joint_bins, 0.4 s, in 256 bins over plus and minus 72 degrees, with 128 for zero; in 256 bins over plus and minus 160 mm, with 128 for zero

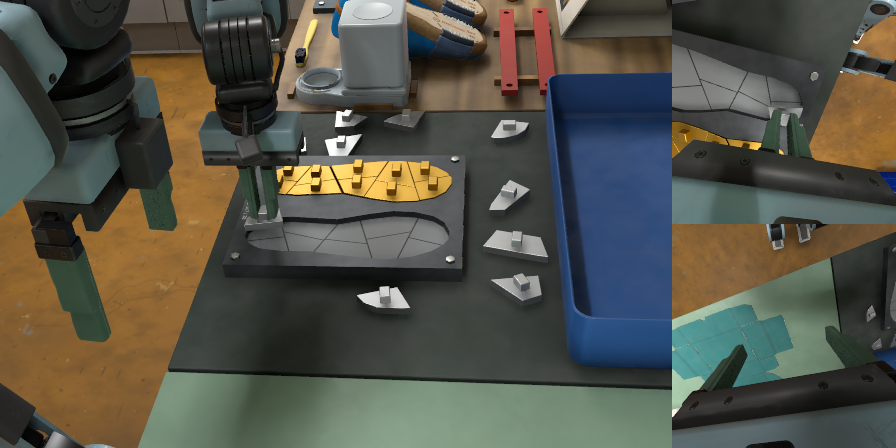R joints 145 36 -81 108 -63 105 -103, 424 -145 299, 0 0 -100, 0 100 0, 110. L joints 134 63 -111 136 87 -79 167, 366 260 53, 0 0 -100, -100 -10 0, 11. Torso joints 359. Base. Camera 715 -590 695, -23 77 -60, 97 23 -9

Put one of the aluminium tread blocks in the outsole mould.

128 128 128 128 128 128 128 255 126 128 127 128 125 130 128 0 128 128 128 128
